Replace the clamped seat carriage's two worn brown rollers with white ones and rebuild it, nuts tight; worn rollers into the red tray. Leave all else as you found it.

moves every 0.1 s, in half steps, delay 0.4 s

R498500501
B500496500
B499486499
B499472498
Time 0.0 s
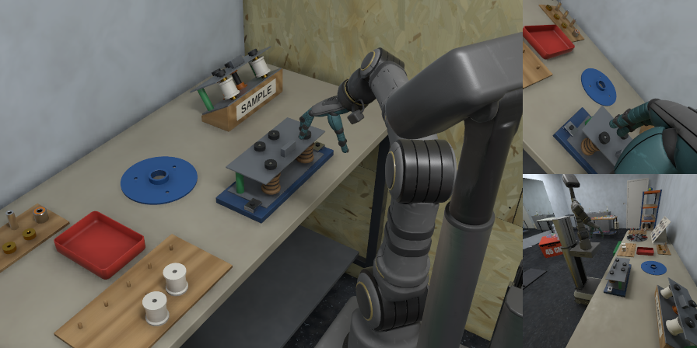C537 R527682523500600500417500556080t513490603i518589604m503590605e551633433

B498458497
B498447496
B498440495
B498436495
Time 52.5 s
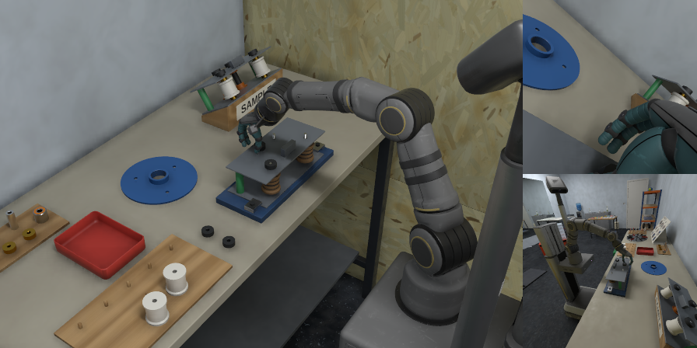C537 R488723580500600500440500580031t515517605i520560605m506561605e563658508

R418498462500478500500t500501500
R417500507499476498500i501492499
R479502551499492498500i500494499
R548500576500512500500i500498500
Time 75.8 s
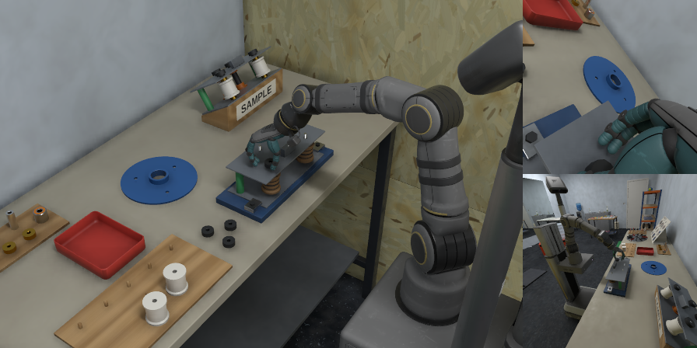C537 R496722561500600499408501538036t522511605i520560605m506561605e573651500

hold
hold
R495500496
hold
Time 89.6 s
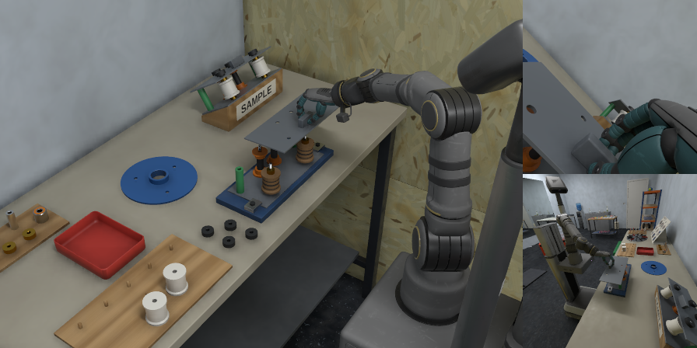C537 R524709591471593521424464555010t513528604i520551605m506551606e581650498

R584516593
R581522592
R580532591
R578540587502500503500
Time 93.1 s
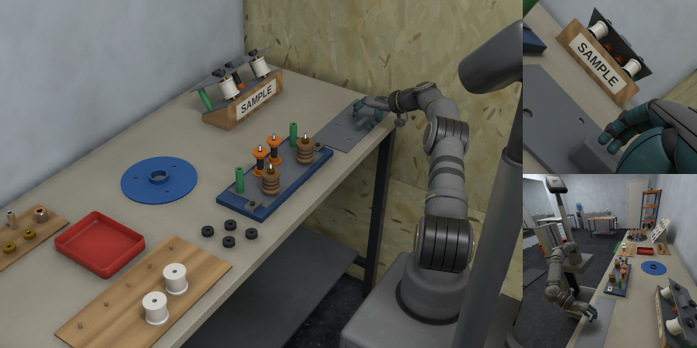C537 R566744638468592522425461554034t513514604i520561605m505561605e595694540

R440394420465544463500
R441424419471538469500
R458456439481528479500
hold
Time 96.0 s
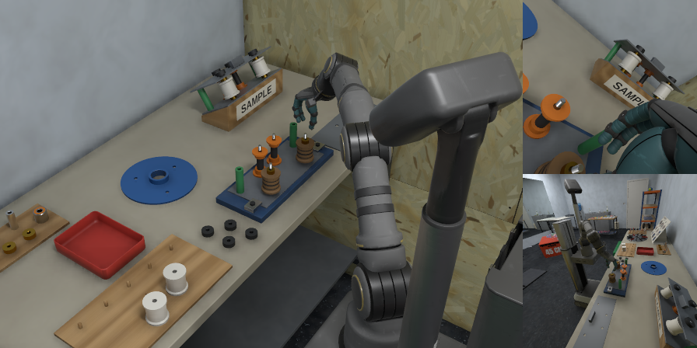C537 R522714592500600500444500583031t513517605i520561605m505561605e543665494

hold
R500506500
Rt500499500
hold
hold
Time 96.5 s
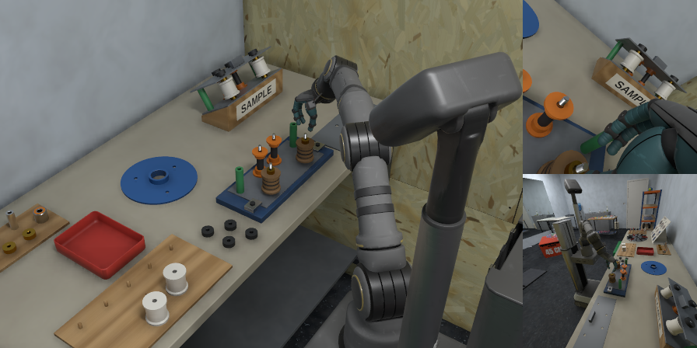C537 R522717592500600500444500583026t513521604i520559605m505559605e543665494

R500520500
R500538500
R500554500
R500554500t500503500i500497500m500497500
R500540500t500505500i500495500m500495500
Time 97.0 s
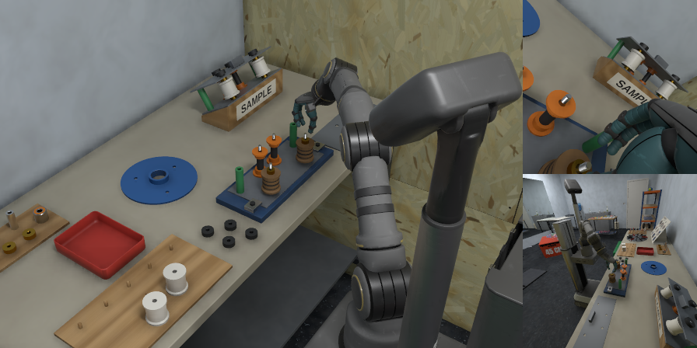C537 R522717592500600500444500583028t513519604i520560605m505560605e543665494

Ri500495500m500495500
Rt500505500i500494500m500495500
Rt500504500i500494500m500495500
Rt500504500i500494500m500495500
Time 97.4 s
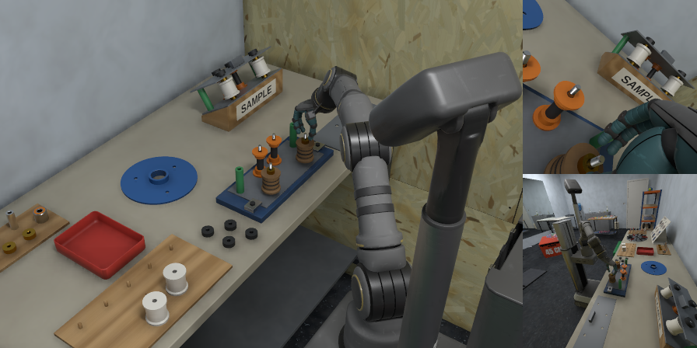C537 R522724592500600500444500583027t513519604i520559605m505560605e543665494

Rt500499500i500499500m500494500
Rt500502499i500497499m500499499
Rt501507498i499496498m500498498
Rt501512497i499494498m500497498
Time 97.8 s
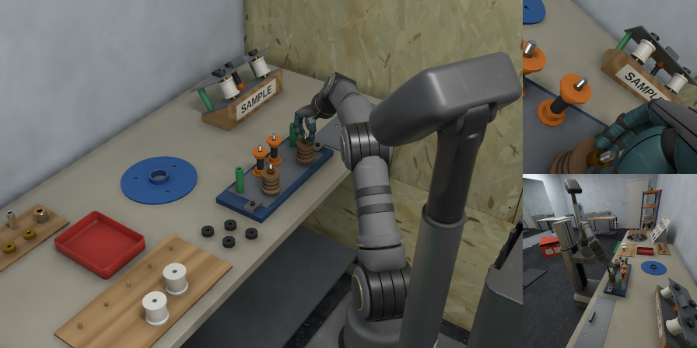C537 R522727592500600500444500583016t513524605i520553606m505553606e543666495

R500498500t501510498i499496499m500497499
R500488500
R500474500i499495499
R500454500i499494498m500496498
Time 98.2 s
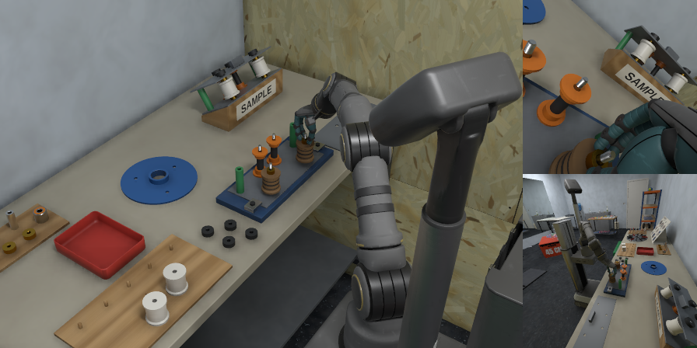C537 R522727592500600500444500583014t513524605i520551606m505551605e543666495

R500442500
R500452500
R497468499t501509497
hold
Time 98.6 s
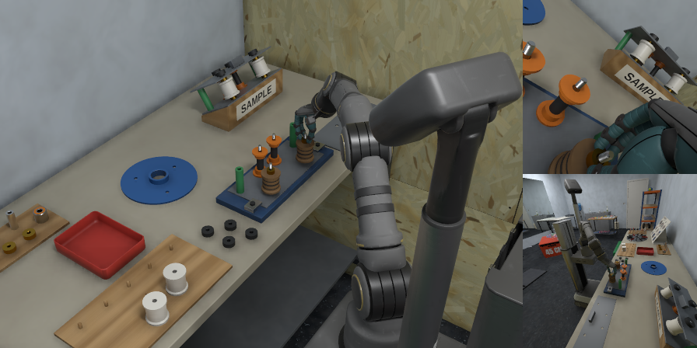C537 R522726592500600500444500583013t513526605i520552606m505551605e543666495

Rt501510497
R500498500
Ri499494498
R496498498
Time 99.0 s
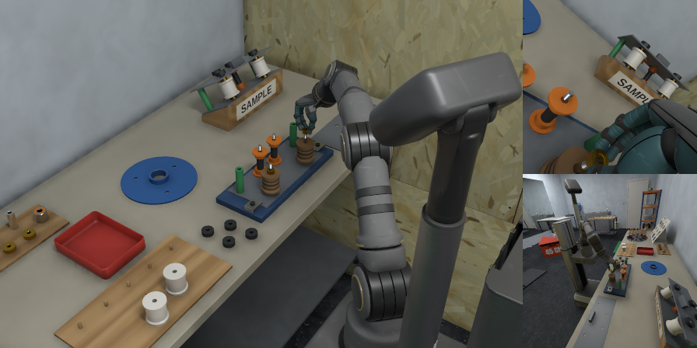C537 R522718592500600500444500583013t513525605i521551605m505551605e543665494

R481486486500496500500t501511497
R459472470500490500500
R430464444500482500500
R402466422500476500500
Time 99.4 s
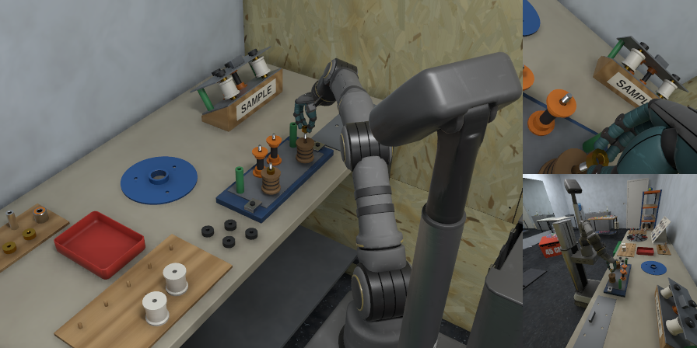C537 R522718592500600500444500583013t513525604i521551605m505551605e543665494

R383476408498470501500
R373486401497466499500
R369498399497462499500
R368508397497458499500
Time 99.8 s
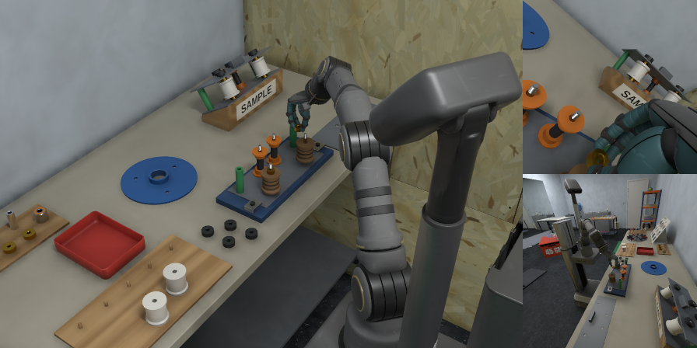C537 R516714587500600500440500580013t513526604i521551605m505551605e542662491

R369524396497458502500
R373538398497456502500
R378556405497458502500
R387576411497458499500
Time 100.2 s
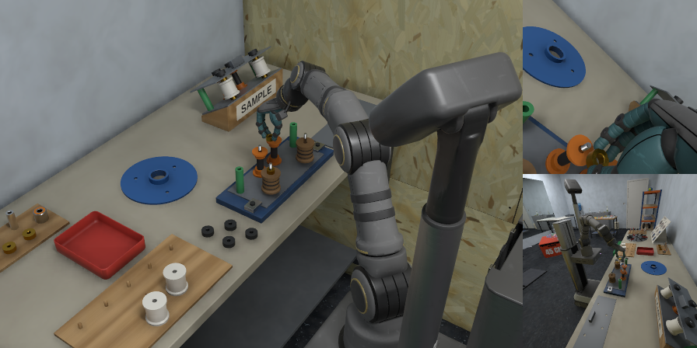C537 R497712572500600499427501568013t513526604i521551605m505551605e539657483

R399598421497462499500
R417618433497464499500
R440626452498470501500
R462624470498476501500
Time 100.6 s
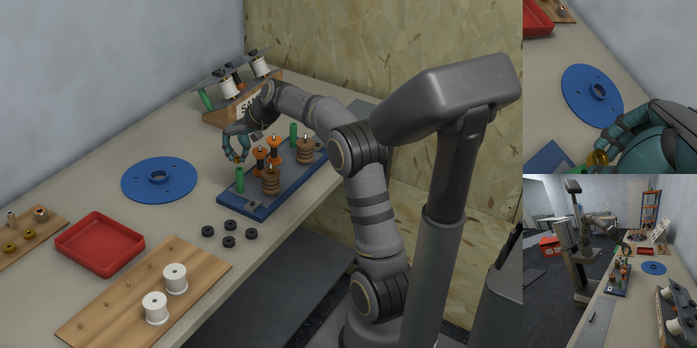C537 R477718557500600498413501550013t513526604i521551605m505551605e536656479

R480602485498484501500
R493574493t501508498i499495499m500497499
R498544497t500503500i499498500m500499500
Rt500499500i500501500m500501500
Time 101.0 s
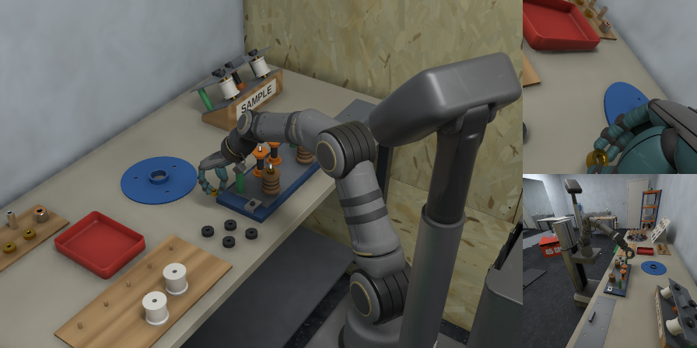C537 R465735547501600497405502533013t513526604i521551605m505551605e532659482

Rt500499500i500501500m500501500
Rt500498500i500502500m500502500
Rt500498500i500503500m500503500
Rt500495500i500507500m500506500
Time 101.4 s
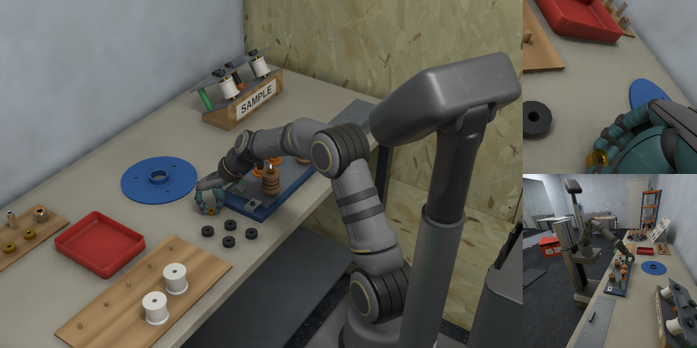C537 R463747546501600496404502528014t513525605i521552606m505551605e530663488

Rt500496500i500507500m500506500
Rt500498500i499507499
hold
Ri499501499m500502500
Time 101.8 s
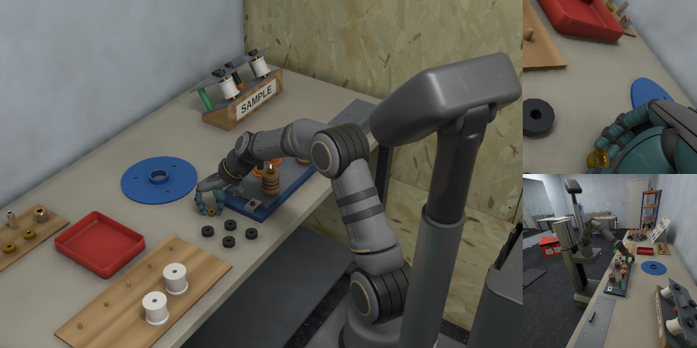C537 R463748546500600496404502528018t512523605i521554606m505554605e530663488

Ri500498500
hold
hold
R501470502500502500500
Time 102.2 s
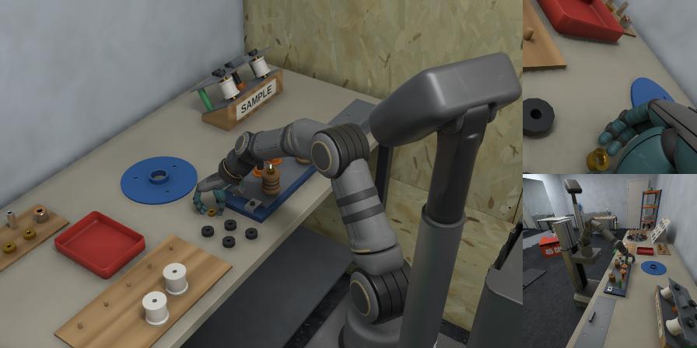C537 R463748546501600496404502528027t512520605i520561605m505558605e530663488

R504436502500506500500t500497500i500503501m500504501
R515396511503514501500t500491500i500509501m500508501
R532372524503522501500t500486500i500514500m500513500
R555366544502530499500t500486500i500513500m500512500
R579374562502534499500
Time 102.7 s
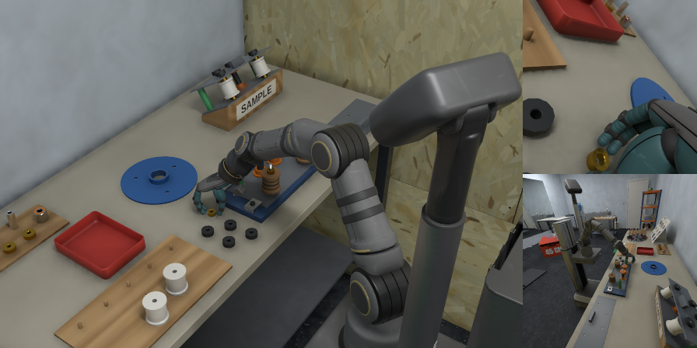C537 R463747546501600496404502528027t512520605i520559605m505560605e530663488

R602396580502540499500
R616420590502542499500
R626442598502544499500
R631462601502544499500
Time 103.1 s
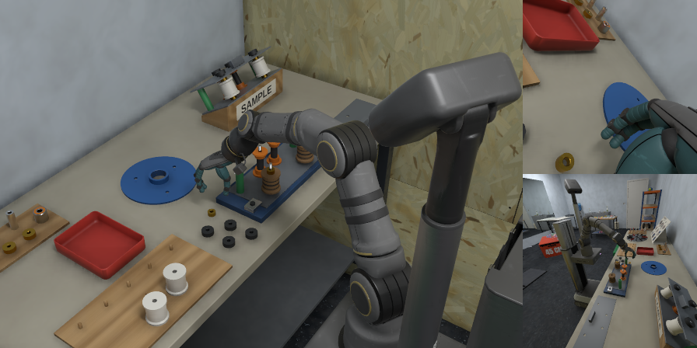C537 R467730549500600497407501537050t512509605i520571606m505571606e533658481

R633478605502544499500
R635490606503542501500
R636502608503540501500
R633512605502538499500
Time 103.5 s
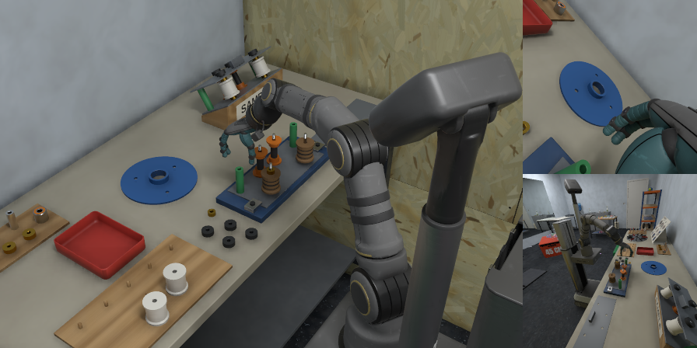C537 R483716561500600498417501556058t512504605i520575606m505575606e537656479

R621520594502532499500
R602526580502524499500
R569522554502516499500
hold
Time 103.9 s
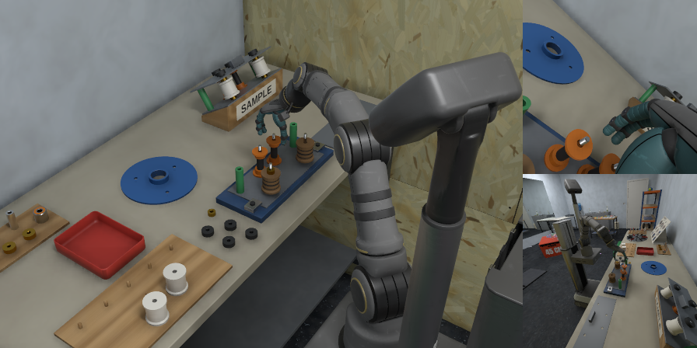C537 R503713577500600499431500573058t512504605i520575606m505575606e540658485

hold
hold
hold
hold
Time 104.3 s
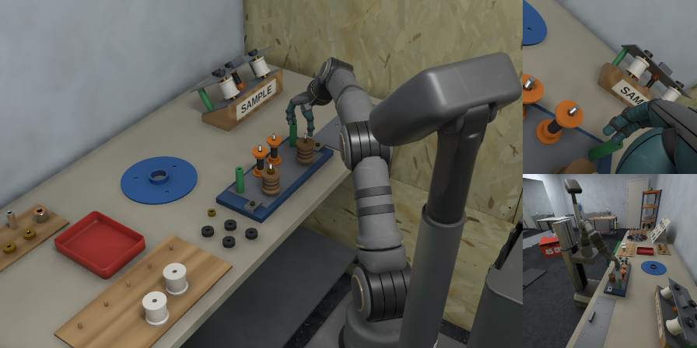C537 R520717590500600499443500582058t512504605i520575606m505575606e543664493

R500518500
R500538500
R500560500
R500568500
R500568500
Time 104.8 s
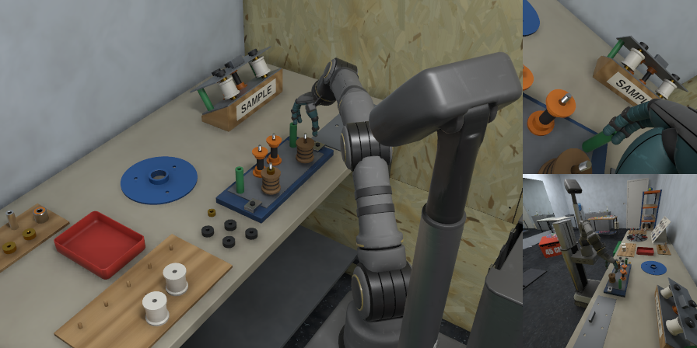C537 R522718592500600500444500583058t512504605i520575606m505575606e543665494

R498560501t500502500i500499500m500497500
R498542501t500504500i500497500m500495500
hold
R500510500t500504500i500497500m500495500
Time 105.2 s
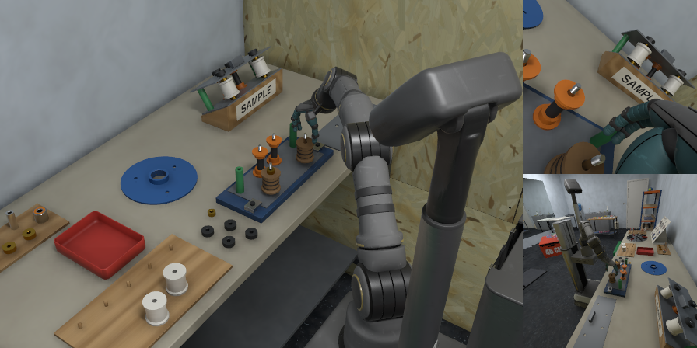C537 R522725592500600500444500583058t512504605i520575606m505575606e543665495

Rt500504500i500497500m500495500
Ri500496500m500494500
Rt500503500m500494500
Rt500504500i500496500m500494500
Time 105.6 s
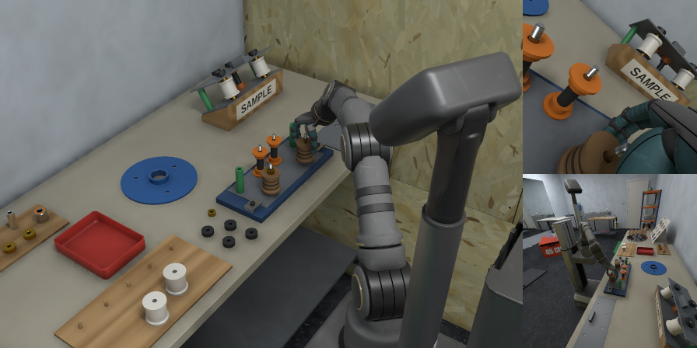C537 R522732592500600500444500583054t512506605i520573606m505571606e544667496

Rt500504500i500495500m500494500
Rt500504500i500495500m500499500
Rt500499500i500495500m500500499
Rt500499500i500494500
